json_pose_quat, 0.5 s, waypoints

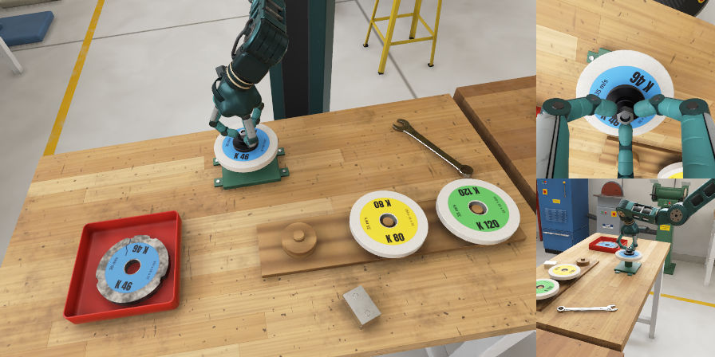R 559 134 109, 0 0 -100, -32 95 0, 26, tips 0 -21 136, 18 10 136, -18 10 136. Base. Camera 1069 479 697, -55 -32 -77, -41 91 -9
{"arm": {"position": [0.559, 0.134, 0.109], "rotation": [0.002, 0.161, -0.987, -0.002], "gripper": 0.026, "thumb": [0.000, -0.021, 0.136], "index": [0.018, 0.010, 0.136], "middle": [-0.018, 0.010, 0.136]}, "base": [0.000, 0.000, 0.000]}

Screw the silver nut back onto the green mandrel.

{"arm": {"rotation": [0.002, 0.667, -0.745, -0.001], "gripper": 0.017, "thumb": [0.000, -0.016, 0.136], "index": [0.014, 0.008, 0.136], "middle": [-0.014, 0.008, 0.136]}}
